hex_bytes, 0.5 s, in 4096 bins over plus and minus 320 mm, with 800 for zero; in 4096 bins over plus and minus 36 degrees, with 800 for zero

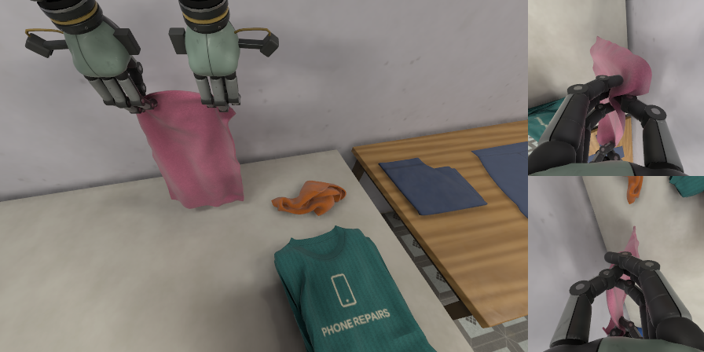R -76 213 394, -1 94 33, 1 33 -94, 0, tips 0 2 140, 23 -6 141, 0 12 148, -23 0 144. L -241 213 393, 0 94 33, -1 -33 94, 1, tips 0 5 142, 23 1 143, 0 -14 147, -23 -3 144. Base. Head 0 48. Camera 665, 0 74 67, 100 0 0

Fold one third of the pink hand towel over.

800800800800800800FFF800800800800800800800800800800800800800800800800800800FFF800800800800800800800800800800800800800800800800800
